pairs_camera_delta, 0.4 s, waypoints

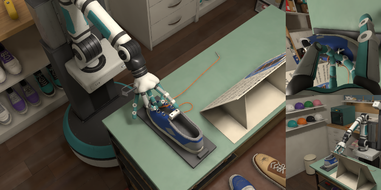R 58 52 1215, 43 86 26, 40 -45 80, 1, tips 0 -8 133, 97 -32 142, 5 9 134, -6 5 133, -96 -31 142. Base. Camera 1114, -8 -58 -81

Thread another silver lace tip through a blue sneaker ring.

position x=+0 y=+0 z=+1 rotation rx=+0.0 ry=-0.1 rz=+0.0 grip=-1 thumb thumb_x=+0 thumb_y=+3 thumb_z=-2 index index_x=-3 index_y=+2 index_z=+1 middle middle_x=-2 middle_y=-4 middle_z=-3 ring ring_x=+4 ring_y=-2 ring_z=-2 little little_x=+2 little_y=+1 little_z=+1 | base forward=+0 left=+0 turn_left=+0.0
